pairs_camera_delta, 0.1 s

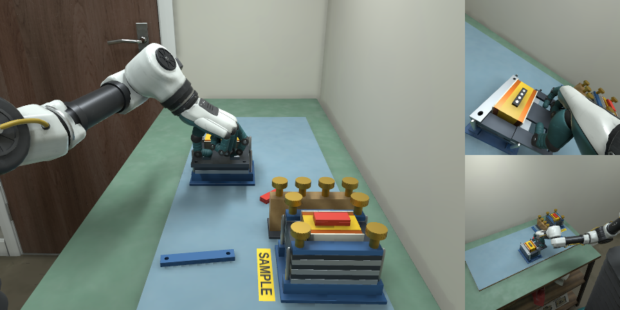R -24 7 759, 5 85 52, 100 -2 -5, 20, tips 18 24 107, 19 71 109, 6 45 62, -10 43 56, -22 42 51. Base. Camera 398, -1 -91 -41

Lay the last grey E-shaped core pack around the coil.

position x=+0 y=-3 z=+5 grip=-15 thumb thumb_x=+1 thumb_y=+18 thumb_z=-8 index index_x=+2 index_y=-18 index_z=-9 middle middle_x=+0 middle_y=+0 middle_z=+0 ring ring_x=+0 ring_y=+0 ring_z=+0 little little_x=+0 little_y=+0 little_z=+0 | base forward=+0 left=+0 turn_left=+0.0
